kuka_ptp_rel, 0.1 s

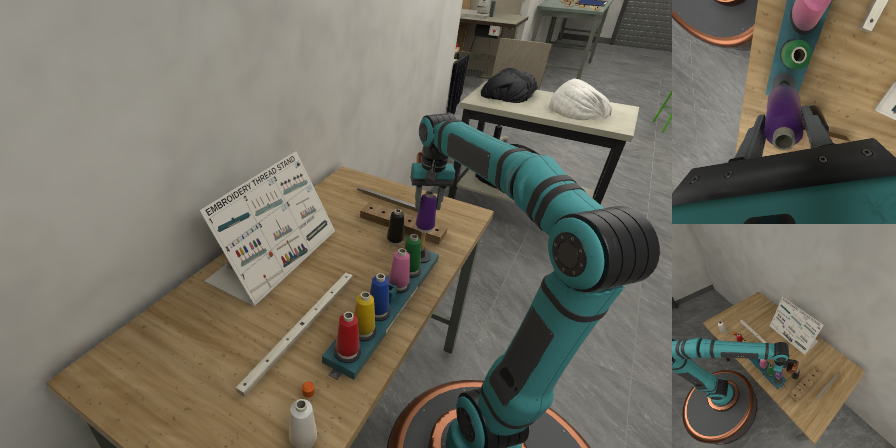R joints 48 -13 111 0 82 18, 369 -343 215, 0 0 -100, 91 41 0, 47. Base. Camera 127 733 883, 37 -74 -57, -89 -45 1

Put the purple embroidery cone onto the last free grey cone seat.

PTP_REL {A1 0.04, A2 0.04, A3 0.85, A4 0.00, A5 -0.88, A6 -0.04}
GRIP(37.5)
